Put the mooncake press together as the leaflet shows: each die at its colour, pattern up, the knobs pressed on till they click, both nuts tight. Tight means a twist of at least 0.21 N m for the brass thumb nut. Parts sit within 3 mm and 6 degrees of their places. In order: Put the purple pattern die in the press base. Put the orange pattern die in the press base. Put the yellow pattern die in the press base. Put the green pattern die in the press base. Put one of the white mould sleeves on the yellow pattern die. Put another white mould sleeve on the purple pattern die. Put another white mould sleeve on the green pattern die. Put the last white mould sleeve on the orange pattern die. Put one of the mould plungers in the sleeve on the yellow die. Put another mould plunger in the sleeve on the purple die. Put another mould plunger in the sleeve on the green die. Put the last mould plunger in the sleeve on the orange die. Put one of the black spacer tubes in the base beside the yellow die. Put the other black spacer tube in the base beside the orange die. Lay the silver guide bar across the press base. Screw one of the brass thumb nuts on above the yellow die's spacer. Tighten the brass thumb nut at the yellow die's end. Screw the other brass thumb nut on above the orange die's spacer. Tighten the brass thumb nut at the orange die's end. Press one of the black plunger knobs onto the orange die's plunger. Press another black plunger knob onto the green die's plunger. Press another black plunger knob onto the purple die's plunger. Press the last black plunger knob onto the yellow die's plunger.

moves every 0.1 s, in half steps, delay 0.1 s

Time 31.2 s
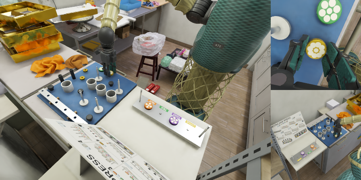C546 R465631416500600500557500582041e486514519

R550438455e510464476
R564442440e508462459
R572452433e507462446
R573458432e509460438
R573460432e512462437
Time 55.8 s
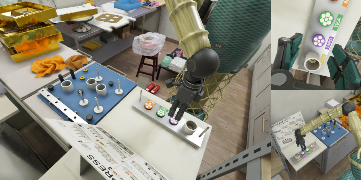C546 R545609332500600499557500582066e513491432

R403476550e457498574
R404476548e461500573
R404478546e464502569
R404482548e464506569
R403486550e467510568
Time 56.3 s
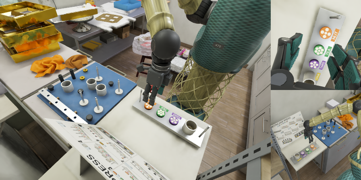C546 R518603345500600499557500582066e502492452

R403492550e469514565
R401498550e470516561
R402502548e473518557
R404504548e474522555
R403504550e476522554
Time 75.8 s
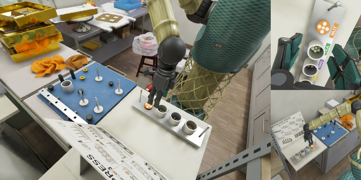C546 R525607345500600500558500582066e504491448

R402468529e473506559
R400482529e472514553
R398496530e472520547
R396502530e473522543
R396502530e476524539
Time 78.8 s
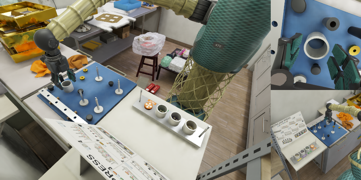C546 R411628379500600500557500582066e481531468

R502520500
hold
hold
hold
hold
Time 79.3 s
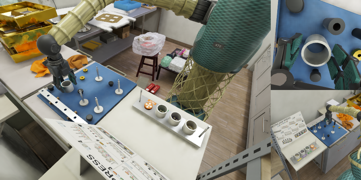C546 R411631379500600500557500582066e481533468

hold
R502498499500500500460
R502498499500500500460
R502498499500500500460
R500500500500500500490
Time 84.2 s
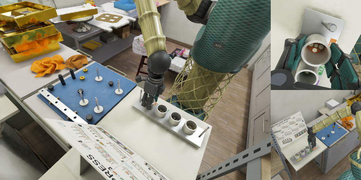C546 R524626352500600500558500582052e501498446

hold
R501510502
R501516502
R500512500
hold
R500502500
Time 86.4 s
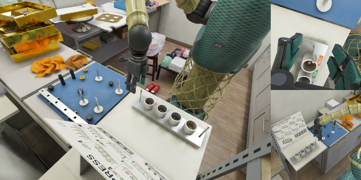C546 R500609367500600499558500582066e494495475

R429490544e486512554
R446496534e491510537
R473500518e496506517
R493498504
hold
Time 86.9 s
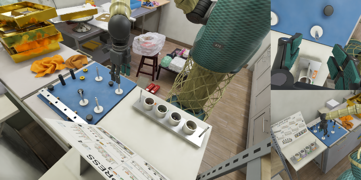C546 R486607376500600499558500582066e492497484

hold
R501518496500500500460
R501540494
R501558496
R500562498e489526479
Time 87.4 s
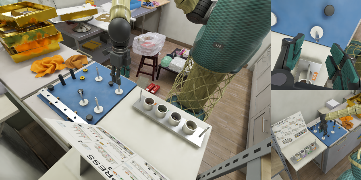C546 R486612375500600500558500582035e491499481

R500552500e490524483
R502536500e493518488
R502518499
R502504499
hold
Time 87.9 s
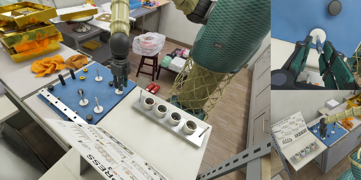C546 R486623375500600500558500582026e489503478

hold
R500500500500500500474
hold
hold
hold
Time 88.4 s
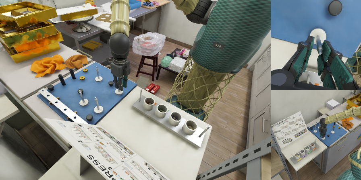C546 R486623375500600499558500582009e489503478

R502494500
R502476499
R507456496
R525434483e514470501
R542420471e520462493
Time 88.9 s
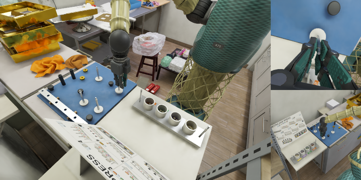C546 R487616374500600499558501582009e491499480

R554418464e525458482
R562422460e527460476
R562422458e530460472
R564426458e530462470
R571444454e531466460
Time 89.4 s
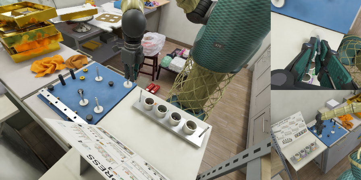C546 R502595364500600499558501582009e498488474

R579464448e530472446
R584484443e531480434
R587498439e532486428
R589510442500500500500e533492424
R588514444e533494424
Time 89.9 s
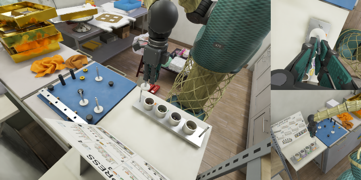C546 R524589350500600500558500582009e507483456

R588516444e533498424
R589518442e538500423
R587520441e540504421
R587520441e542506424
R586520443e546506425
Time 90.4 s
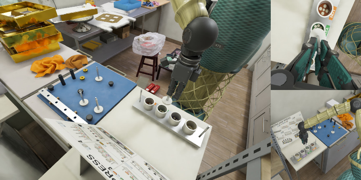C546 R548594334500600500558500582009e518483435

R586520445e547508425
R586522445e549512428
R579530448e546518431
R552542466e530522448
R522546485e513520466
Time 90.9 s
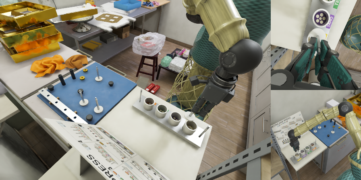C546 R570601320500600500558500582009e530486416

R505530497e501514486
R500510502e499506498
hold
hold
R500502498
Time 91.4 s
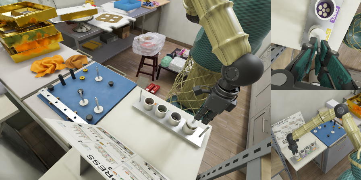C546 R571607319500600500558500582009e530488414

R501508496
R500512498
R500514500
hold
hold
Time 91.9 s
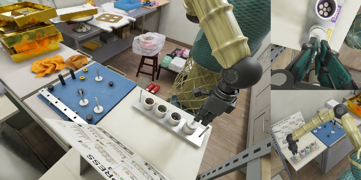C546 R571609319500600500558500582009e530490413

hold
R502516500
R502532500
R500540500
R500532498
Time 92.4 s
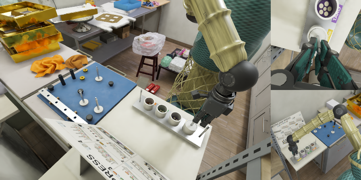C546 R571614319500600500558500582009e531492411

R500518500
hold
hold
hold
R500502500502500500521
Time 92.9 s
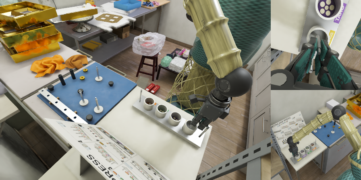C546 R571617318500600499558500582009e531493410

hold
hold
hold
R502496500
R502478500e493494511
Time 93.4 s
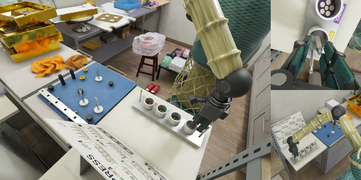C546 R571617318500600500558500582030e531493410

R500456500
R498428500
R491410502
R461426509e478474546
R425458518e456494551
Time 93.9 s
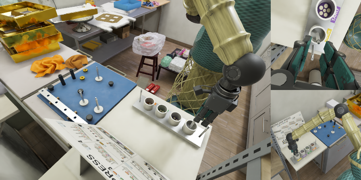C546 R570601319500600500558500582030e529486418

R400486522e448506551
R391498524e449512549
R395504525500500500500e449516547
R397506524e453518546
R395506523e456518543
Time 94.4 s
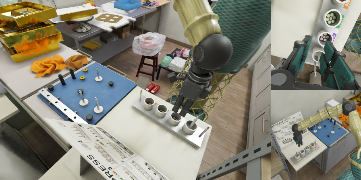C546 R543598325500600500558500582030e515489431

R393508525e459520541
R395504523e461520540
R397504524e464522538
R397506524e466522537
R395506525e468524535
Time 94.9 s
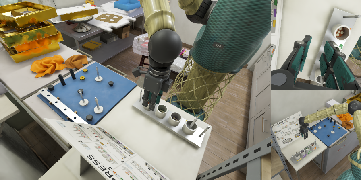C546 R514600331500600500558500582030e505495442

R395506525e469524533
R395506523e472526530
R395506523e475526527
R397506524e475528525
R397510524
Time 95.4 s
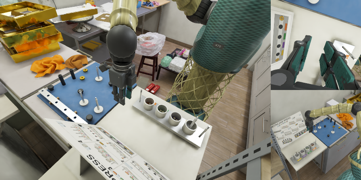C546 R485602338500600500558500582030e497502451

R402518523
R419522519
R441522512
R470512505
R493504502
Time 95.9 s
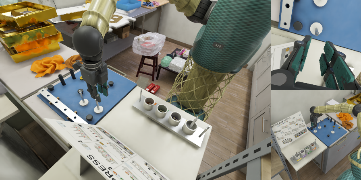C546 R464606343500600500558500582030e493509452

hold
hold
hold
hold
R500522498500500500496e493518494
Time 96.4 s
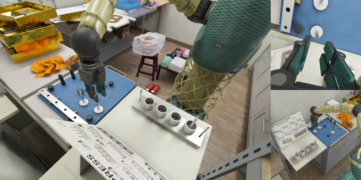C546 R463607343500600500558500582030e493509453

R499544496
R499560498
R499560498
R502550500
R502532500
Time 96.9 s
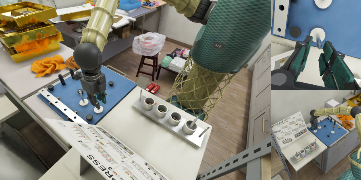C546 R463620343500600500558500582026e491515449

R502516500
hold
hold
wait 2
R500498500500500500474
hold
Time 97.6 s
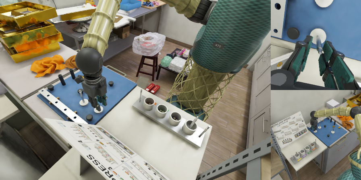C546 R463623343500600500558500582026e491516449

hold
R502500500
R502496499
R504478499
R513458497e503482511
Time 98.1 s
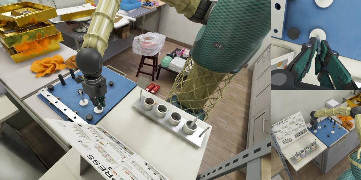C546 R463622343500600500558500582009e492515449

R547448495e508470510
R581454489
R601462484
R605470483
R607472483e522464487
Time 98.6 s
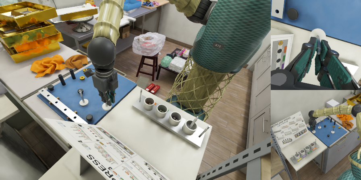C546 R481611340499600500558501582009e496504449

R605472485
R607474485
R607474483
R607474483e531468477
R607474485e531472477
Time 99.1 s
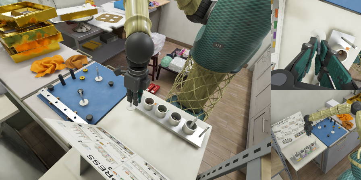C546 R509604336500600500558501582009e504494444

R607480485e532474471
R607486485e535474466
R607492483e538476462
R609496484e541478459
R607500483e542482457
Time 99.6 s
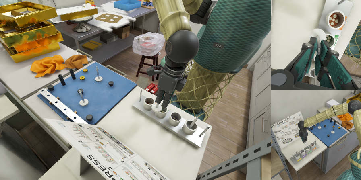C546 R538600332500600500558500582009e514487435

R600506486e542486457
R568524490e528500464
R534540496e511514472
R509532498e500514484
R500512500e499506496
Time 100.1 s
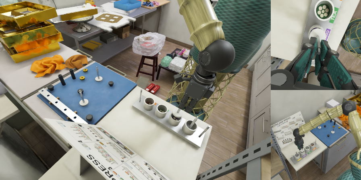C546 R556606329500600500558500582009e521487426

Re498502500
hold
hold
R499504498
R500508498
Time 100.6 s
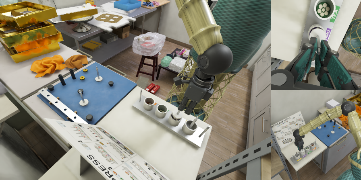C546 R556607329500600500558500582009e520488426

R502512499
R500514500
R500508500
hold
hold
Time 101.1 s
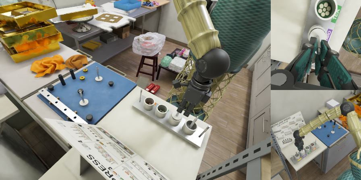C546 R556609329500600500558500582009e520489425

hold
hold
R500516500
R500532500
R500538500
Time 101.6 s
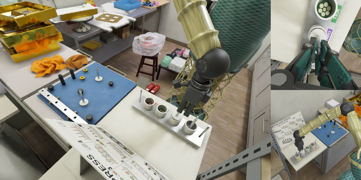C546 R556612329500600500558500582009e521490423

R500532500
R502520500
hold
R500502500
R500502500
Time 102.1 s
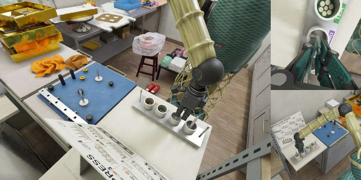C546 R556617329500600500558500582009e521492421

R500502500500500500521
hold
hold
hold
R500496500
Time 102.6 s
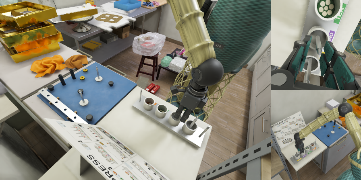C546 R556617329500600500558500582030e521492421

R500480500e496496509
R500458500e496486517
R500430500e500472527
R494414500e501466535
R465426508e489476545
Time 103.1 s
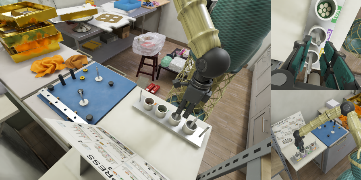C546 R556604329500600499558501582030e520486427

R432454516e471492549
R409480519e459508548
R400498520
R398504522
R400504520
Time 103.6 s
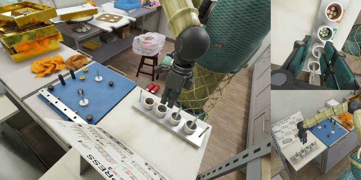C546 R533598334500600499558500582030e511488440

R400506522e461526540
R398506522
R396506521
R398504520
R402504521e469528532
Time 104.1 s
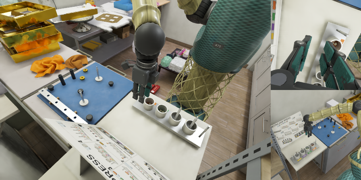C546 R505599340500600500558500582030e502494450

R400504520
R398506522
R398506522
R400506520e477530519
R400504520e477534517
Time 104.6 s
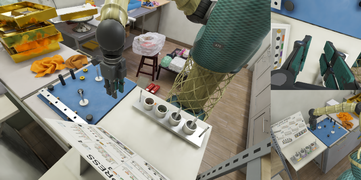C546 R477601345500600500558500582030e495502457

R398504520e480532514
R398506522
R401510519
R407518518
R424522514
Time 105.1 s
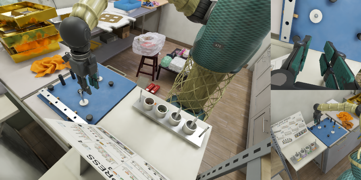C546 R450604351500600500558500582030e490511458

R446522511
R472512505
hold
hold
hold
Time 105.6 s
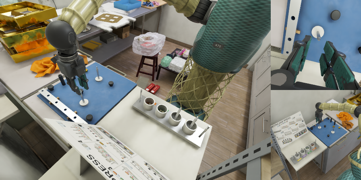C546 R442607353500600500558500582030e489514458

hold
hold
R501520502500500500496e493516502
R501542504
R499560504
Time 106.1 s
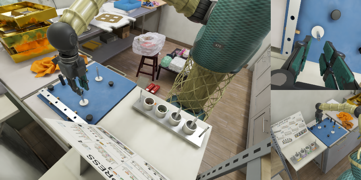C546 R442611353500600500558500582026e488517458

R500562500
R502552499
R502530500
R502514500
hold
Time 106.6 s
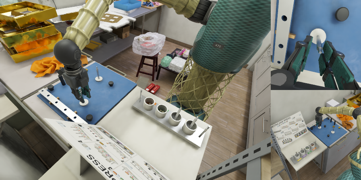C546 R442622353500600500558500582026e487521456

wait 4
R502498500
hold
hold
R502498500500500500474
hold
hold
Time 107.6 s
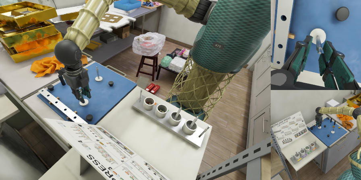C546 R442622353500600500558500582021e487521456

hold
hold
hold
R502488499
R504468499
R526454496e503476511
